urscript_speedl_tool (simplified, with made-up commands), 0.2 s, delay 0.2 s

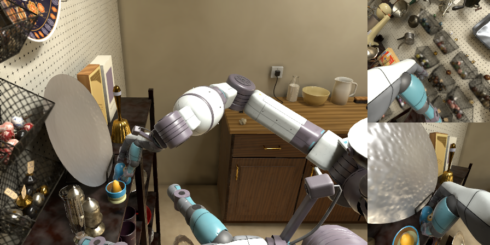R -195 585 772, -48 86 -19, -38 0 93, 35, tips 21 20 153, 21 97 154, 8 54 93. L -60 304 289, -71 9 70, 70 -2 71, 119, tips 21 13 152, 30 -130 154, 6 -130 154. Camera 1793, 0 47 88, 100 0 0

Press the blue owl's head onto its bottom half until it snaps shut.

right: speedl(in_tool([0.000, -0.005, 0.000, 0.00, -0.01, 0.00]), a=5)
right: rq_move(179)
right: set_thumb([0.000, 0.000, 0.000])
right: set_index([0.000, 0.000, 0.000])
right: set_middle([0.000, 0.000, 0.000])
left: speedl(in_tool([0.000, -0.001, -0.002, 0.00, 0.00, 0.00]), a=5)
left: rq_move(0)
left: set_thumb([0.000, 0.000, 0.000])
left: set_index([0.000, 0.000, 0.000])
left: set_middle([0.000, 0.000, 0.000])
